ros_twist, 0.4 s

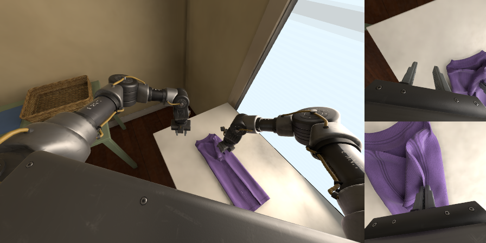R 486 -161 30, 0 0 -100, 67 -75 0, 2. L 498 121 106, 0 0 -100, 20 -98 0, 40. Base. Head 14 54. Camera 121 18 784, 56 14 -81, 25 -97 0

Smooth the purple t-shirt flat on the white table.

right_twist: {linear: {x: -0.005, y: 0.013, z: 0.039}, angular: {x: 0.00, y: 0.01, z: -0.16}}
right_gripper: {position: 0.004}
left_twist: {linear: {x: 0.000, y: 0.000, z: 0.000}, angular: {x: 0.00, y: 0.00, z: 0.00}}
left_gripper: {position: 0.040}
cmd_vel: {linear: {x: 0.000, y: 0.000}, angular: {z: 0.000}}
head: {pan: 0.00, tilt: 0.00}
